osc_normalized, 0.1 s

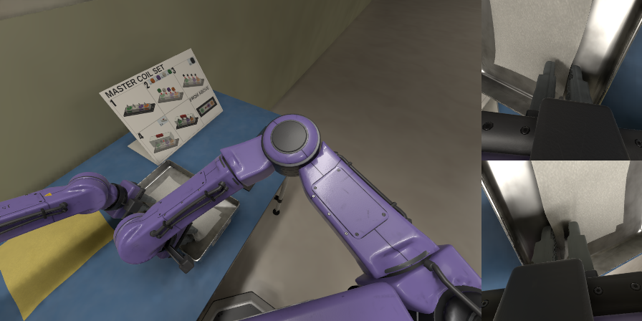R 358 87 24, 30 -30 -91, 64 -64 42, 18. L 485 213 23, 29 -30 -91, -64 65 -42, 18. Base. Head -12 50. Camera 125 -16 602, 63 -13 -77, -21 -98 0

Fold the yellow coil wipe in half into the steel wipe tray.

[-0.005, 0.005, 0.012, 0.000, 0.000, 0.000, 0.62, -0.005, 0.005, 0.015, 0.000, 0.000, 0.000, 0.62, 0.000, 0.000, 0.000, 0.000, 0.000]
